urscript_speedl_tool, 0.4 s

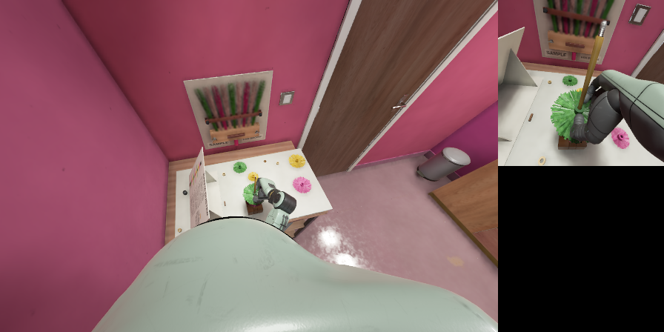R 33 793 379, -42 91 4, 10 0 99, 17, tips 22 31 129, 23 81 130, 8 52 88, -14 50 77. Base. Head -14 55. Camera 998, 0 82 57, 100 0 0

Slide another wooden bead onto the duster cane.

speedl(in_tool([-0.018, 0.111, -0.091, 0.10, -0.08, -0.20]), a=5)
rq_move(214)
set_thumb([0.000, 0.000, -0.002])
set_index([0.000, 0.000, 0.000])
set_middle([0.000, 0.000, 0.003])
set_ring([0.000, -0.004, 0.002])
set_base([0.000, 0.000, 0.000])
set_head([0.00, 0.00])
